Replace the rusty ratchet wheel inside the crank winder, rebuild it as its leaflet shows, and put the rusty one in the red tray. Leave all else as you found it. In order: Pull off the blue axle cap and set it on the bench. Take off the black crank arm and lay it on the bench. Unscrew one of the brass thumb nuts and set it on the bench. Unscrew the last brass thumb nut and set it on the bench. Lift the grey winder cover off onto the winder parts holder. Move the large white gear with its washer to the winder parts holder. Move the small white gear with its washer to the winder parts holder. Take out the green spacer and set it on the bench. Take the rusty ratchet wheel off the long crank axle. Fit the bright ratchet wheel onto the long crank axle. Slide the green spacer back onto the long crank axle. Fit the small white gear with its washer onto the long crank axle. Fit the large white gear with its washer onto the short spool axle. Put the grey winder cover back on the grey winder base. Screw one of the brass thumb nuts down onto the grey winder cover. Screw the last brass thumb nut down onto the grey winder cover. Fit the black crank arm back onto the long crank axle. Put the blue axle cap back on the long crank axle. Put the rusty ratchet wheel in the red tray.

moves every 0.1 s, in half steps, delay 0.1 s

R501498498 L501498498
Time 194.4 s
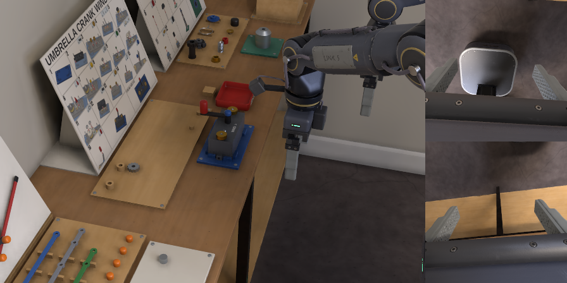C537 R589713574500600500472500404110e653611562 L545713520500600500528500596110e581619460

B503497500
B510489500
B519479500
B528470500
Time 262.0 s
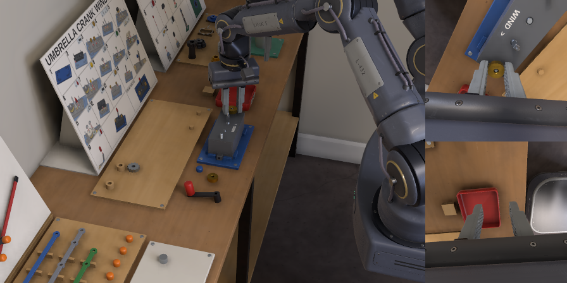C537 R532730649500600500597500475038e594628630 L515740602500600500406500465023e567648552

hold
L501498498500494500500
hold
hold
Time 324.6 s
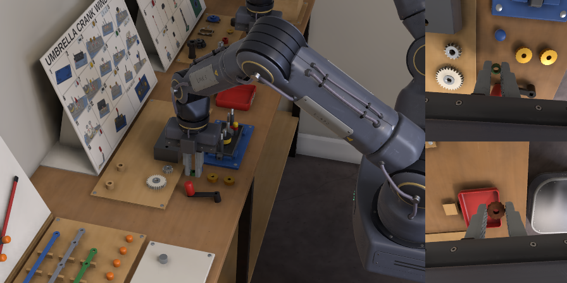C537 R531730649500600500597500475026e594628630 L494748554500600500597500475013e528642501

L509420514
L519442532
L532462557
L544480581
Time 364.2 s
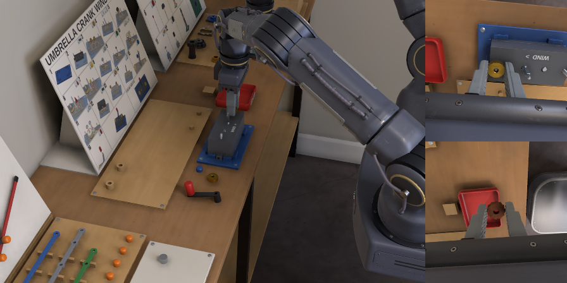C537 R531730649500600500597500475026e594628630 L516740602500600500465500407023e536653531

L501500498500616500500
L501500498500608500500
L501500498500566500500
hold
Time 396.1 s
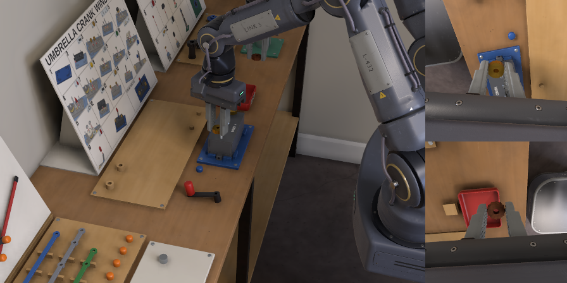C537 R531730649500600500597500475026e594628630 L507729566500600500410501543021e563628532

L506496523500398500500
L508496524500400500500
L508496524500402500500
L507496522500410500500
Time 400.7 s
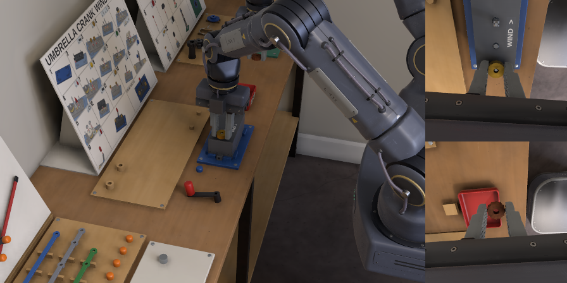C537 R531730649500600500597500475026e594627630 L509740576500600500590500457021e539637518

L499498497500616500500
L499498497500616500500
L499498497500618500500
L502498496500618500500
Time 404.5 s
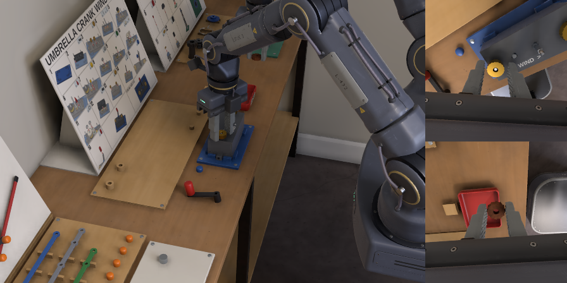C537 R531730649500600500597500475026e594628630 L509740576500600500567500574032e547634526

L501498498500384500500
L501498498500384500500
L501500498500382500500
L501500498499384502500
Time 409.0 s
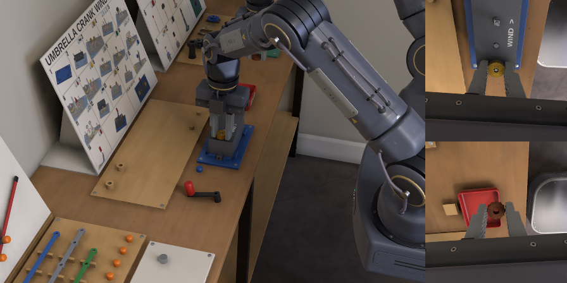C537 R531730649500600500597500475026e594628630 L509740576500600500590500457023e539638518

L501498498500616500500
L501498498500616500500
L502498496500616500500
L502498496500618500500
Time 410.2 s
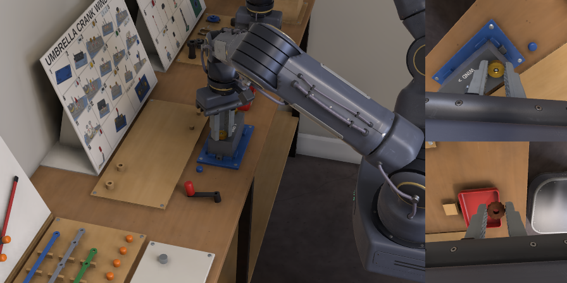C537 R531730649500600500597500475026e594628630 L509740576500600500413500451023e526649507

L501498498500500500510
L501498498500500500509
hold
hold
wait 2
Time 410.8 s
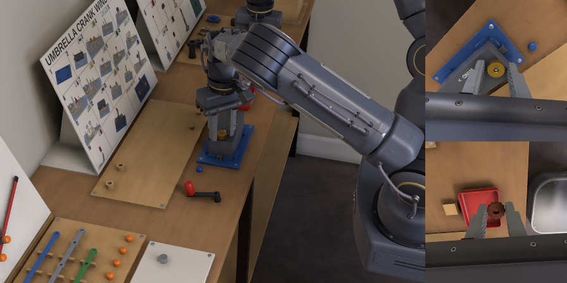C537 R531730649500600500597500475026e594628630 L509740576500600500413500451032e526649507

L502498496500492500500
L502500496500452500500
L501500498500408500500
L502498501500386500500
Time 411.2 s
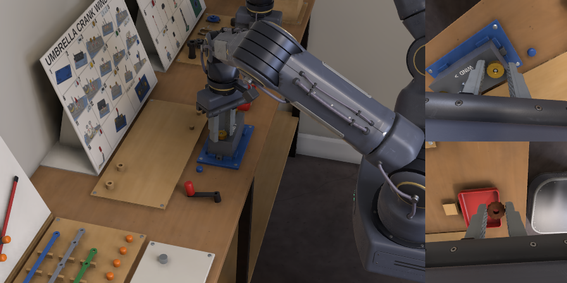C537 R531730649500600500597500475026e594628630 L509741576500600500427500431032e527648507

L503498499500382500500
L501498498500380500500
L501498498500382500500
L501498498500384500500
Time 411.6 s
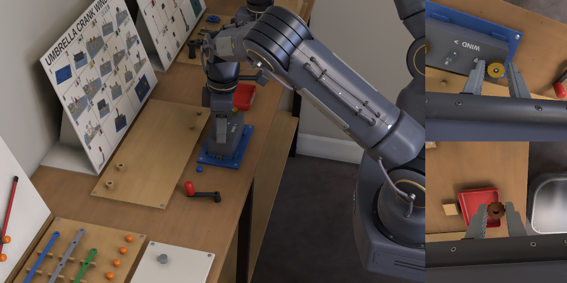C537 R531730649500600500597500475026e594628630 L509741576500600500508500400032e531643511

L501498498500384500500
L502498496500384500500
L501498498500382500500
L501498498499380502500
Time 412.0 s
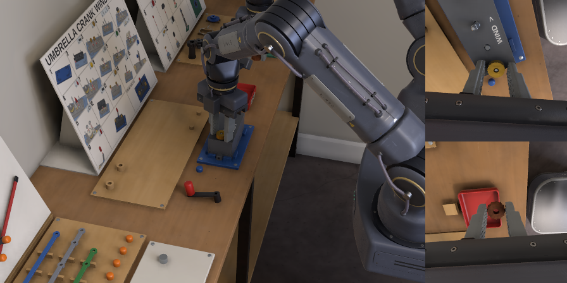C537 R531730649500600500597500475026e594628630 L509740576501600500582500442032e536639516

L501498498499382502500
L502498496500382500500
L502498496500384500500
L501498498500382500500
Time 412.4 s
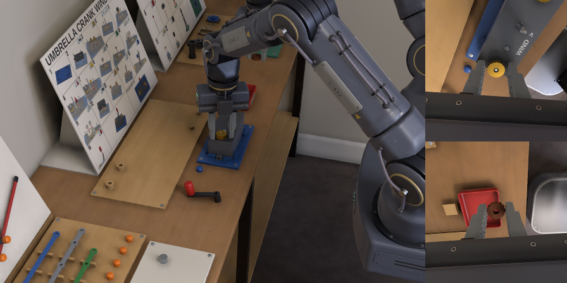C537 R531730649500600500597500475026e594628630 L509740576500600500596500527032e542636521

L503500499500382500500
L501500498500382500500e535494533
L501498498500382500500
L501496498500382500500
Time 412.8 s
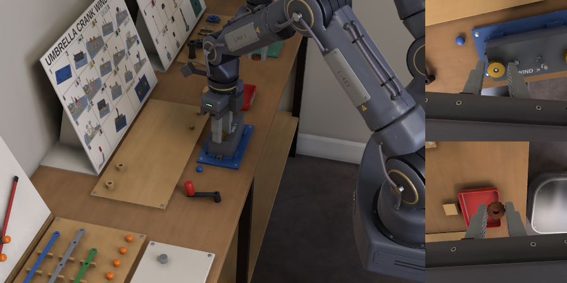C537 R531730649500600500597500475026e594628630 L509741576500600500540500592032e549634528

L502498496500384500500
L502500496499384502500
L501500498499382502500
L501498498502382501500
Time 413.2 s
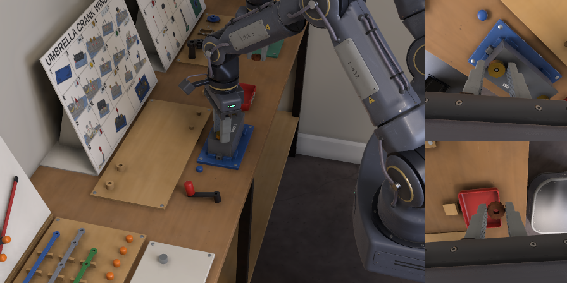C537 R531730649500600500597500475026e594628630 L509740576500600499455501589032e556634534

L501498498502382501500
L501498498500384500500
L501500498500384500500
L502498496500382500500
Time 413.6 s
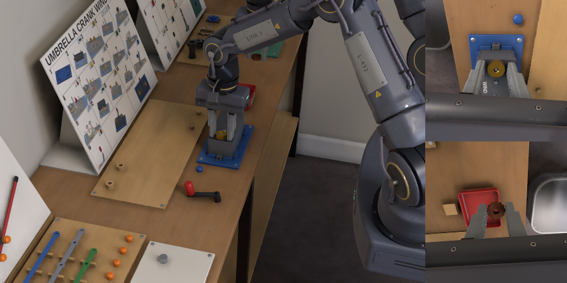C537 R531730649500600500597500475026e594628630 L509740576500600500402500521032e562636541

L502498496500384500500
L501498498500384500500
L501500498500390500500
L501500498500432500500
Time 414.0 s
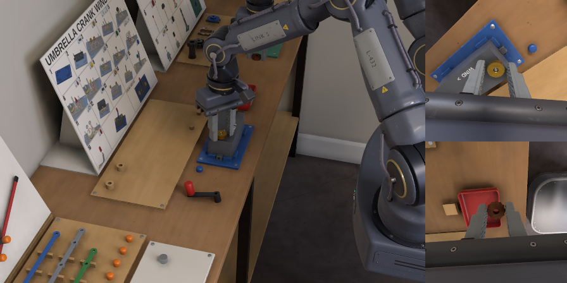C537 R531730649500600500597500475026e594628630 L509740576500600500421500439032e568639547

L501498498500474500500
L501498498
hold
L502500496499502502486
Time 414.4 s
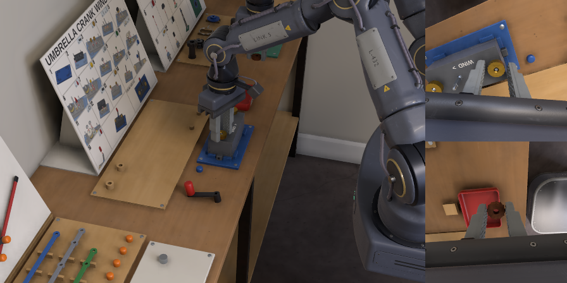C537 R531730649500600500597500475026e594628630 L509740576501600500436500424032e570641549

hold
hold
hold
L501498498
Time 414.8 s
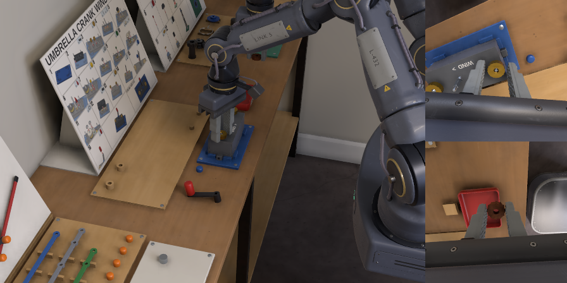C537 R531730649500600500597500475026e594628630 L509740576500600499435500424029e571641549

hold
L501498498500508500500
L501498498500548500494
L501498498501592498500
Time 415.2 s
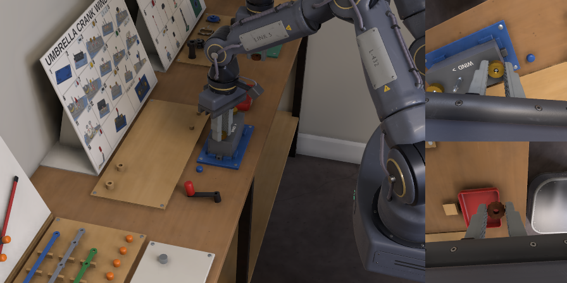C537 R531730649500600500597500475026e594628630 L509740576500600499430499429021e571641549

L501498498501612498500
L501498498502616501500
L501498498502620501500e473486473
L502498496501616498500
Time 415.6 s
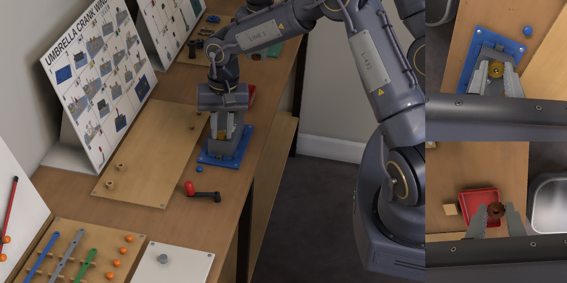C537 R531730649500600500597500475026e594628630 L509740576499600500400499505021e565637543

L501498498501616498500
L504498497500618500500
L504498497500616500500
L501498498501618498500
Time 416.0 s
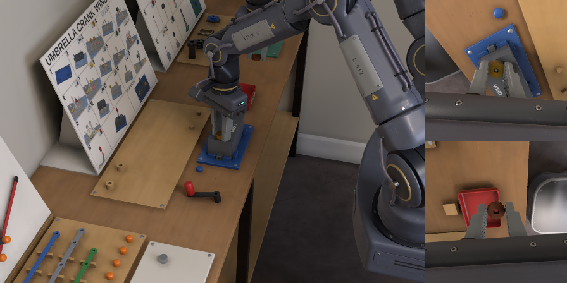C537 R531730649500600500597500475026e594628630 L509741576499600500440500580021e559635537

L501498498501618498500
L501498498500618500500
L501498498500614500500
L502498496500618500500
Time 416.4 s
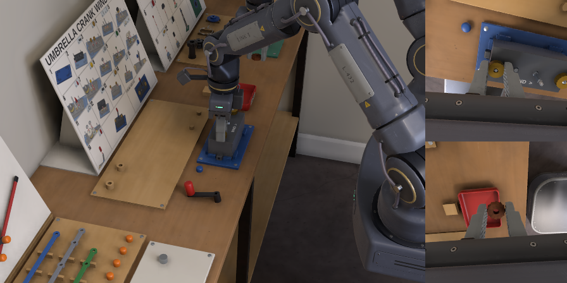C537 R531730649500600500597500475026e594628630 L509741576500600500525500597021e552634530

L502498496500616500500
L502498496500616500500
L502498496500616500500
L502498496500618500500
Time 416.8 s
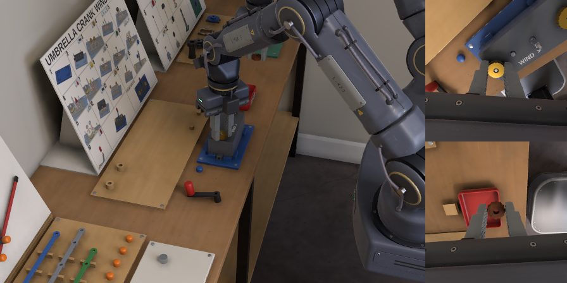C537 R531730649500600500597500475026e594628630 L509741576500600500590500543021e545635524

L502498496500618500500
L502498496500616500500
L501498498500618500500
L501498498500618500500
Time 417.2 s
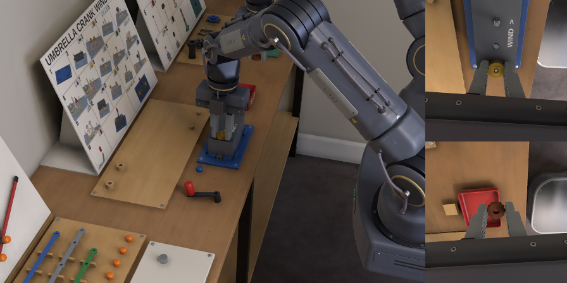C537 R531730649500600500597500475026e594628630 L509741576500600500590500457021e539638518

L499498497500618500500
L501498498500616500500
L502498496500616500500
L502498496500620500500
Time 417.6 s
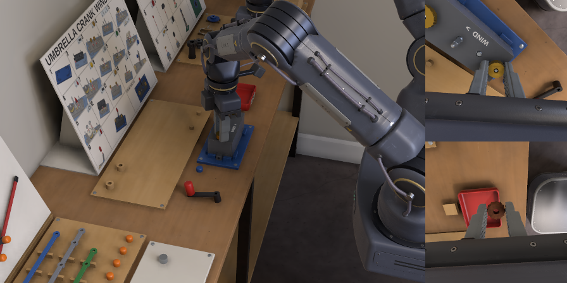C537 R531730649500600500597500475026e594628630 L509741576500600500524500403021e533642513

L502498496500618500500
L502498496500616500500
L501498498500618500500
L501498498500608500500
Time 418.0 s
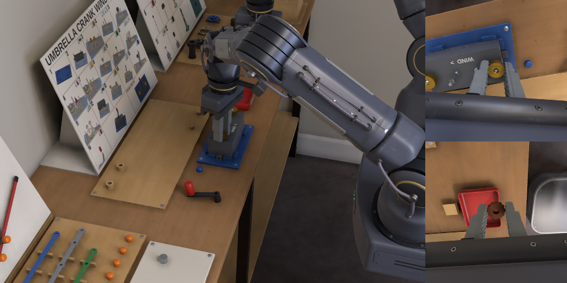C537 R531730649500600500597500475026e594628630 L509741576500600499440500420021e528646509

L501498498500570500500
hold
L501498498500504500500
hold
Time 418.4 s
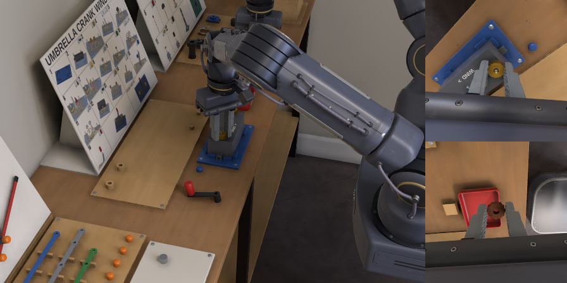C537 R531730649500600500597500475026e594628630 L509741576500600499413500451021e526649507

hold
L501498498500498500511
hold
L501498498500500500500
hold
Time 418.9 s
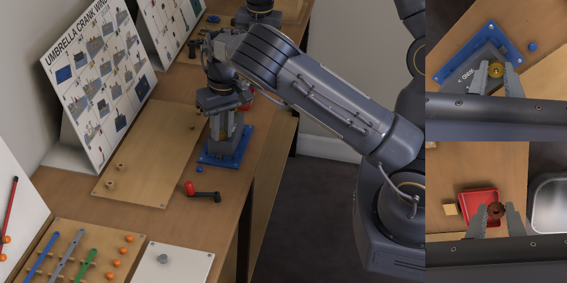C537 R531730649500600500597500475026e594628630 L509741576500600500413500451021e526649507

hold
hold
L504500497500492500500
L502500496500452500500
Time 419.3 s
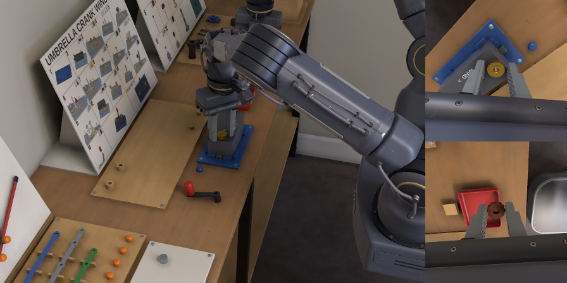C537 R531730649500600500597500475026e594628630 L509741576500600499413500451032e526649507

L501498498500408500500
L501496498502386501500
L503498499502384501500
L503498499500382500500
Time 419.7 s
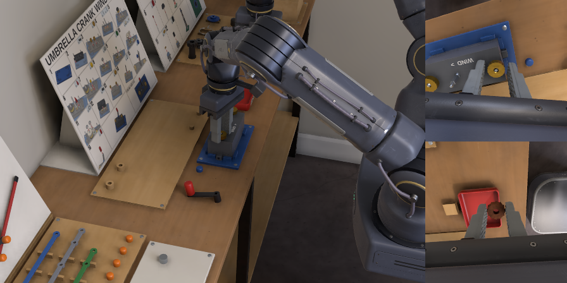C537 R531730649500600500597500475026e594628630 L509741576500600500453500412032e528646509

L501498498500384500500
L501498498500384500500
L502498496500380500500
L501498498500382500500
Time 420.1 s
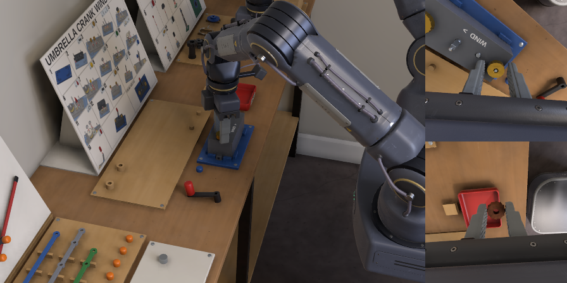C537 R531730649500600500597500475026e594628630 L509741576500600500539500408032e533641513

L501498498500382500500
L501498498500382500500
L501498498500382500500
L502498496500382500500
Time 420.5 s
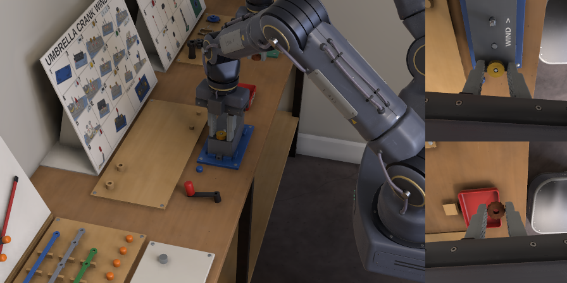C537 R531730649500600500597500475026e594628630 L509741576500600500596500471032e539638518

L501498498500384500500
L502500496500382500500
L501500498500382500500
L501498498500384500500
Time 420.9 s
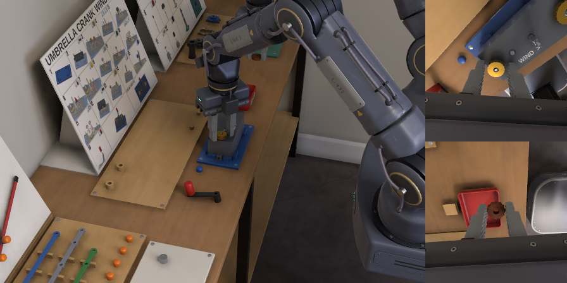C537 R531730649500600500597500475026e594628630 L509741576500600500582500557032e545635524

L501498498500382500500
L502498496500382500500
L501498498500384500500e534502535
L501500498500382500500
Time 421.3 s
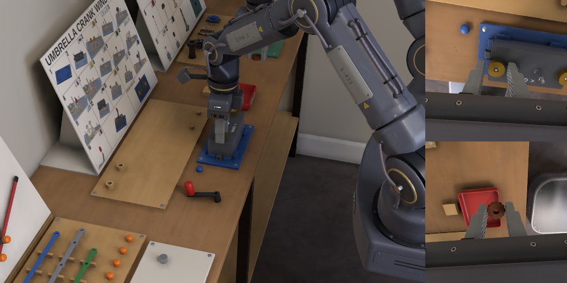C537 R531730649500600500597500475026e594628630 L509741576500600500509500600032e552634530

L501500498500382500500
L502498496500386500500
L502498496500384500500
L501498498500382500500
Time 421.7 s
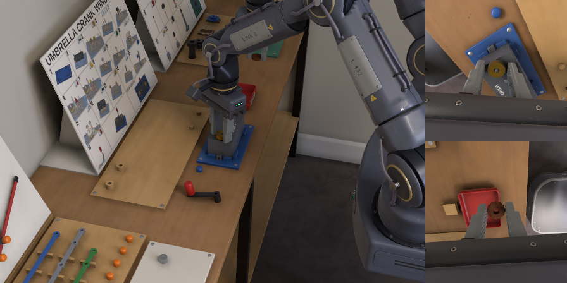C537 R531730649500600500597500475026e594628630 L509741576500600500428500570032e559635537

L501500498500384500500
L501498498499384502500
L502498496499382502500
L502498496500384500500
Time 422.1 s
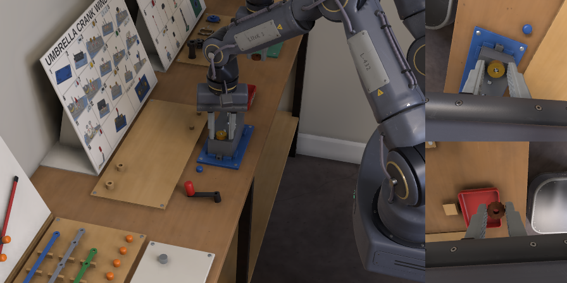C537 R531730649500600500597500475026e594628630 L509741576500600500401500489032e565638544

L501500498500392500500
L501500498500434500500
L501498498500476500500
hold
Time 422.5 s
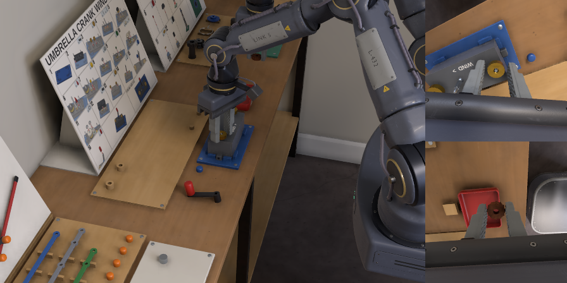C537 R531730649500600500597500475026e594628630 L509741576501600500434500425032e570641549

hold
L501500498501500503487
hold
L501498498500500500500
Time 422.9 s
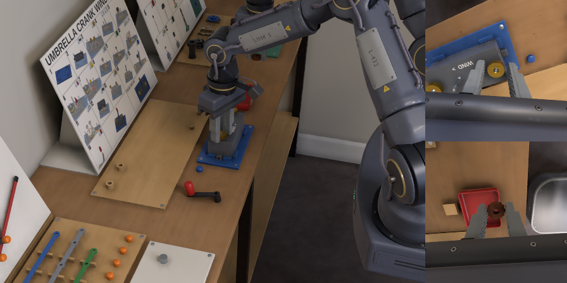C537 R531730649500600500597500475026e594628630 L509741576500600500435500424032e570641549

hold
hold
hold
L502498496500508500500
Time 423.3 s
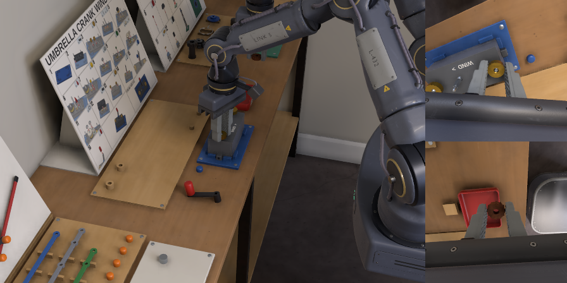C537 R531730649500600500597500475026e594628630 L509741576500600500435500424023e570641549

L502498496500546500495
L502498496500588500500
L501500498500606500500
L501500498500608500500
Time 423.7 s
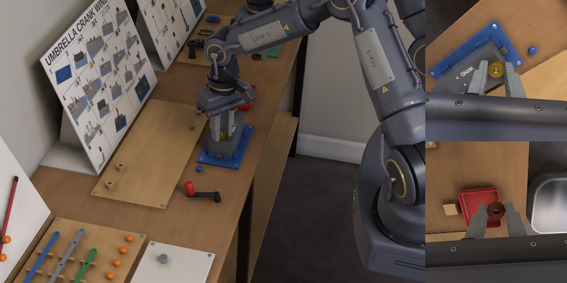C537 R531730649500600500597500475026e594628630 L509741576500600500413500451023e568639546

L501500498500612500500
L501500498501610498500e474492476
L501500498501608498500
L501498498500610500500
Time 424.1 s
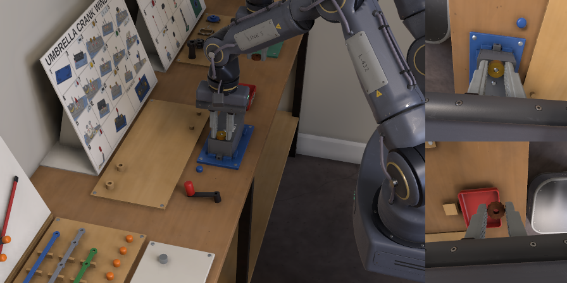C537 R531730649500600500597500475026e594628630 L509741576500600500405500531023e562636541

L501498498500610500500
L501498498501610498500
L503498499501608498500
L504498497500608500500
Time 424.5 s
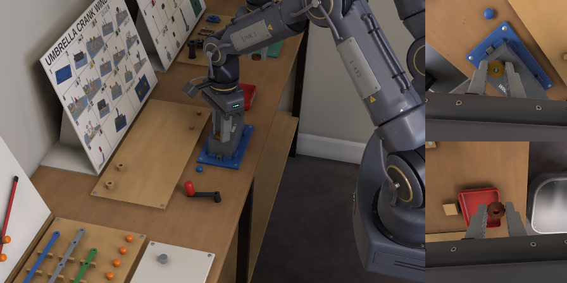C537 R531730649500600500597500475026e594628630 L509741576500600500459500591023e556634535

L502498496500610500500
L501498498500610500500
L501498498500608500500
L501498498500608500500
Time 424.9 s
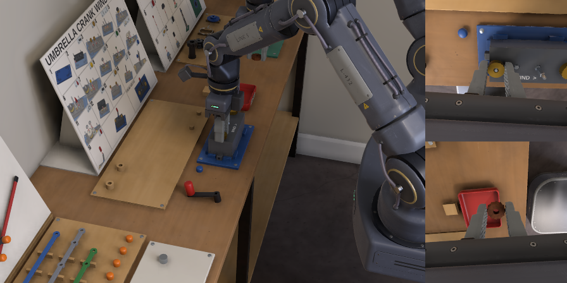C537 R531730649500600500597500475026e594628630 L509741576500600500540500592023e550634528

L502498496500610500500
L502498496500612500500
L502498496500612500500
L502498496500610500500
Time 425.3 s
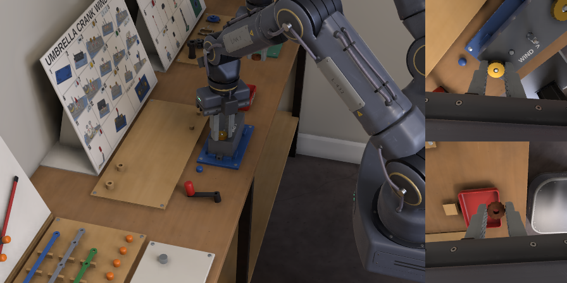C537 R531730649500600500597500475026e594628630 L509741576500600500595500532023e543636522

L502498496500610500500
L501498498498610499500
L501498498498610499500
L501498498500612500500
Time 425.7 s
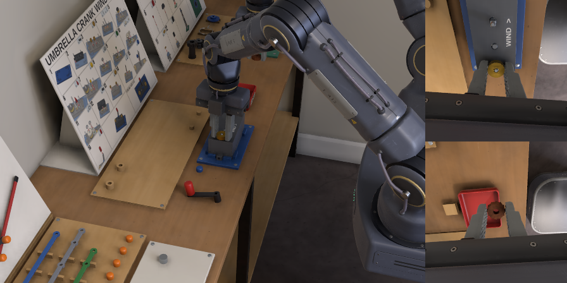C537 R531730649500600500597500475026e594628630 L509741576500600500588500452023e537638517

L502498496501610498500
L502498496501610498500
L502498496500610500500
L503500499502610501500
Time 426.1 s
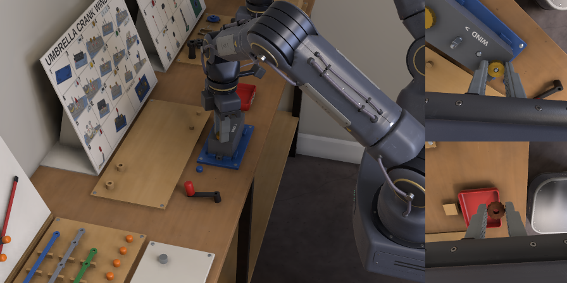C537 R531730649500600500597500475026e594628630 L509741576501600500524499403023e532642512

L501500498500610500500
L502500496500604500500
L502500496500564500500
L502500496500526500500
